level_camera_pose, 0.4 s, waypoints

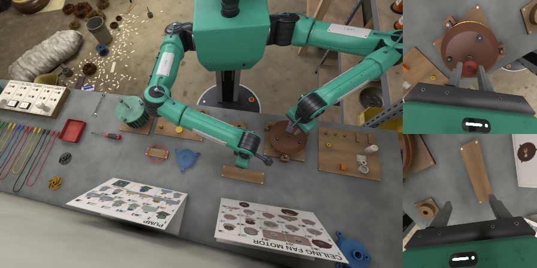R 88 877 229, 0 100 0, -38 0 -93, 80. L 321 866 363, 0 100 0, -54 0 84, 33. Base. Camera 1810, -11 92 38, 99 12 0
R522719307500600500462500407080 L580716341500600500446500584033 B500500500

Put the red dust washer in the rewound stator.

L581719341500600500446500584000
